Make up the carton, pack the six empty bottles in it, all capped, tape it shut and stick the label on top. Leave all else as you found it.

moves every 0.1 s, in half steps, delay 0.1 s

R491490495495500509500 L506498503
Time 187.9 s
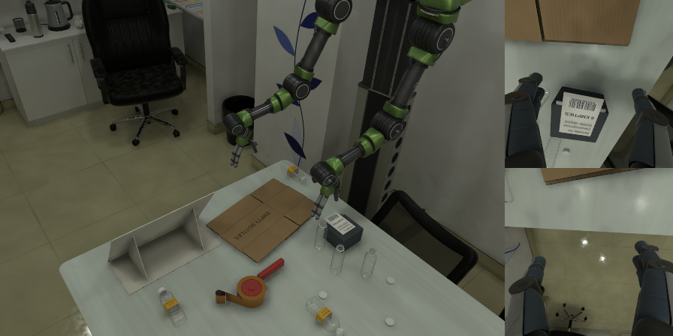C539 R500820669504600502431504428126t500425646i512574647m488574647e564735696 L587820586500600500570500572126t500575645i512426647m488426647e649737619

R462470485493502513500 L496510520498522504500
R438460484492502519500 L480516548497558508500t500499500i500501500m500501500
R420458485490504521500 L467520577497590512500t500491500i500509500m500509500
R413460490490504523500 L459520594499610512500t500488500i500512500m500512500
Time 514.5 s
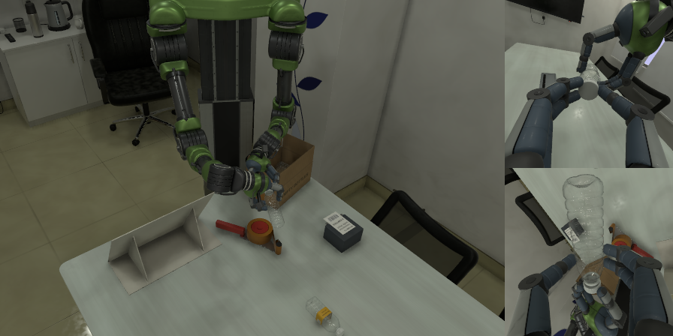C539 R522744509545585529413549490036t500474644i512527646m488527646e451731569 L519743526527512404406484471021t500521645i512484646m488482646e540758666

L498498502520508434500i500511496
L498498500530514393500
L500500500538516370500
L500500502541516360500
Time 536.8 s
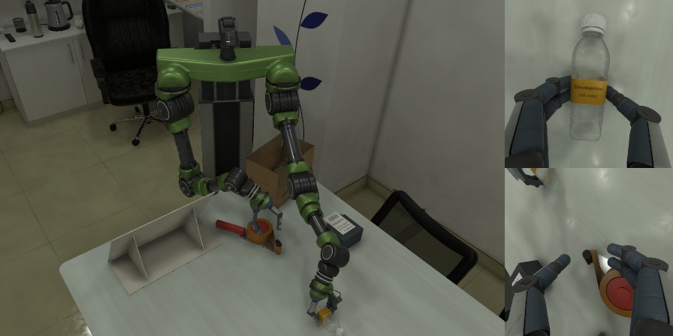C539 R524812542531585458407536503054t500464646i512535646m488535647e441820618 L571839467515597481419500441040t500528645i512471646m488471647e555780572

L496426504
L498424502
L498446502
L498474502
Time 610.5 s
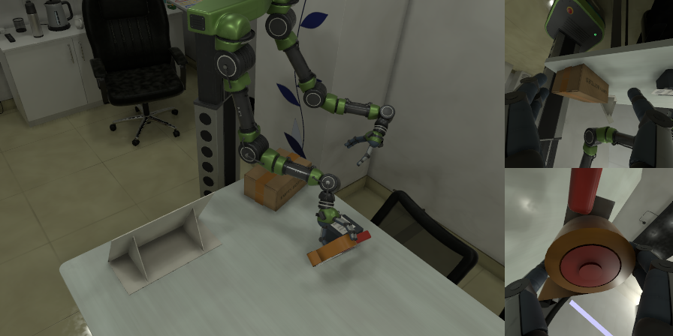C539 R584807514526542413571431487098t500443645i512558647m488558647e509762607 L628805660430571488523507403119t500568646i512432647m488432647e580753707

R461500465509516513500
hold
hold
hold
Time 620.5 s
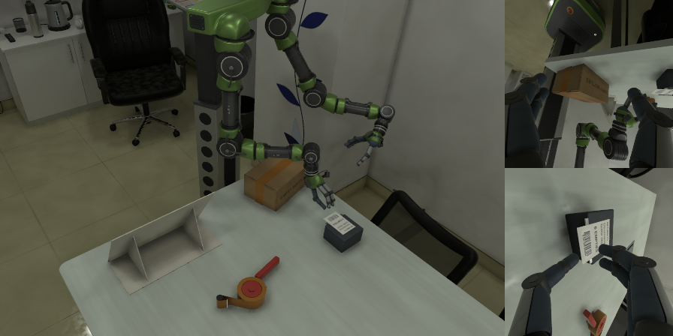C539 R589821583547564440540423449029t500476645i512522647m488522647e484765621 L627805660430571488523507403119t500568646i512432647m488432647e580753707

R518536476
R507516487
L496498500
hold
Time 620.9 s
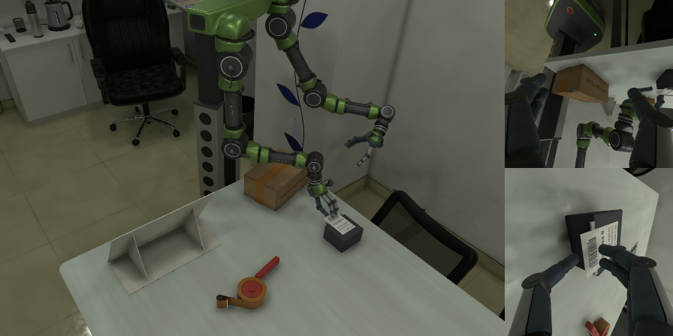C539 R591826580547564440540423449029t500476645i512522647m488522647e487766620 L627805660430571488523507403119t500568646i512432647m488432647e580753707

Rt500504500i500496500m500495500
Rt500505500i500495500
Rt500505500i500495500m500494500
Rt500505500i500495500m500494500
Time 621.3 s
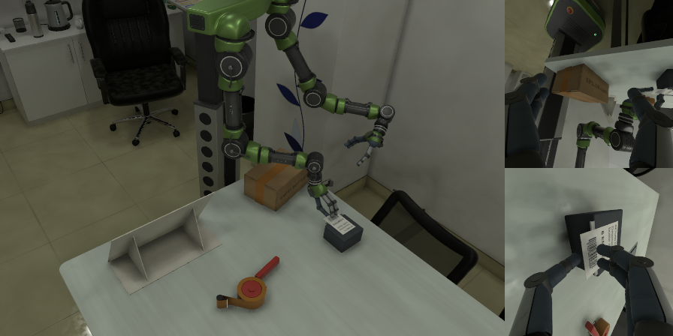C539 R591826580547564440540424449020t500481645i512518647m488518647e487766620 L627805660430571488523507403119t500568646i512432647m488432647e580753707

Rt500505500i500495500m500494500
Rt500505500i500495500m500494500
Rt500505500i500495500m500494500
Rt500505500i500495500m500494500
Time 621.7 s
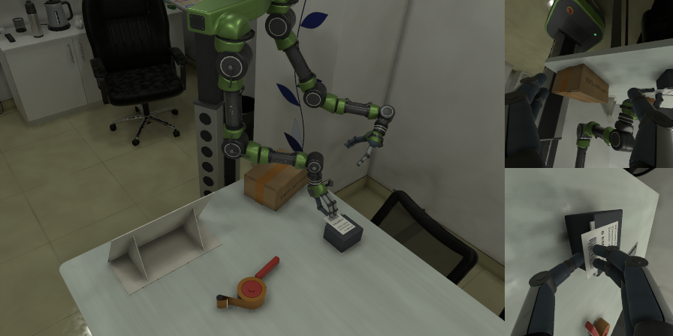C539 R591826580547564440540424449008t500487646i512513647m488511647e487766620 L627805660430571488523507403119t500568646i512432647m488432647e580753707

Rt500505500i500495500m500494500
Rt500505500i500495500m500494500
Rt500500499i500495500m500499499
Rt500503498i500498499m500496498
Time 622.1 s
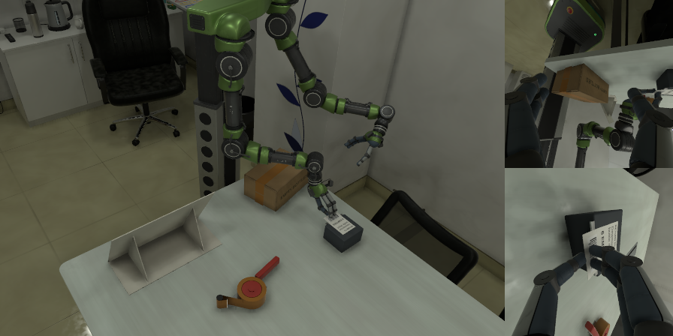C539 R591826580547564440540423449002t500489646i512508647m488508648e487766620 L627805660430571488523507403119t500568646i512432647m488432647e580753707

Rt500508497i500496498m500493497
Rt500512495i500494496m500490496
Rt500512495i500493497
Ri500492496m500489495
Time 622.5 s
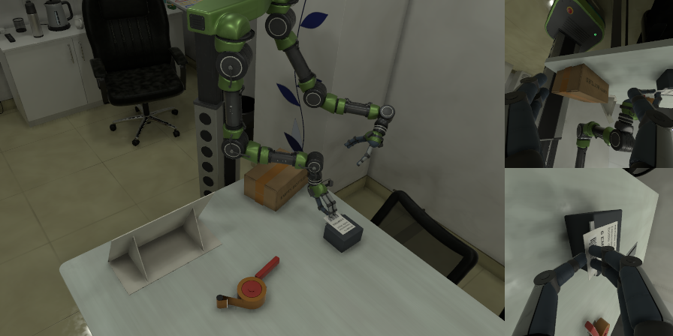C539 R591826580547564440540423450000t500491645i512508646m488508647e487766620 L627805660430571488523507403119t500568646i512432647m488432647e580753707

R498502500500500500500t500509496
hold
hold
Ri500493497
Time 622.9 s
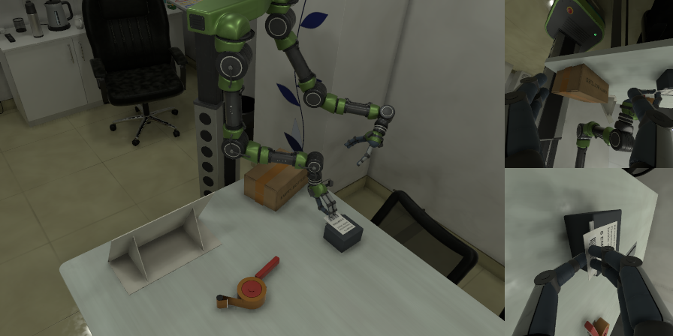C539 R591826580548564439539423450000t500492645i512508646m488508647e487766620 L627805660430571488523507403119t500568646i512432647m488432647e580753707

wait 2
R496492504
R493480507
R489460511
R484438518
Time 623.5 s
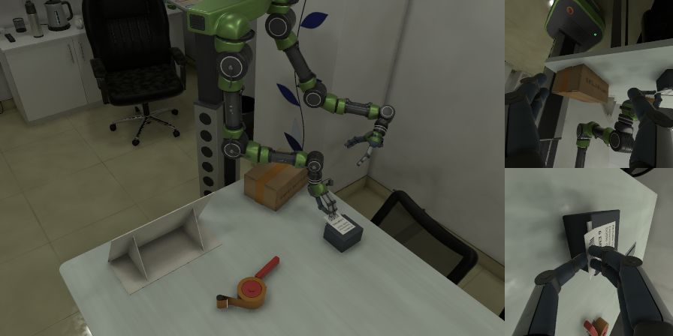C539 R591822580547564440540423450000t500493644i512507646m488506646e486766620 L628805660430571488523507403119t500568646i512432647m488432647e580753707

R482416520
R484402520
R485396515
R486396519500494500500 L494500499t500497500i500504500m500504500
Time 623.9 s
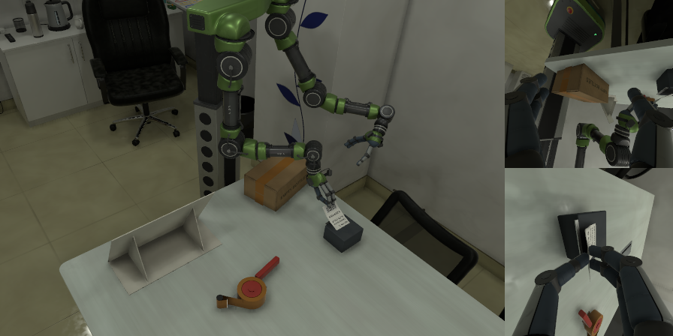C539 R588807584548564440540423450000t500493644i512507646m488506646e483765621 L627805660430571488523507403118t500568646i512432647m488432647e580753707

R470412545502464496500 L466506499492500497500t500496500i500505500m500505500
R449432581505428493500 L432512498481502494500i500505500
R432450609507400491500 L401518499475500488500t500497500i500505500m500504500
R425456623507386487500 L387518498472500484500t500497500i500505500m500504500
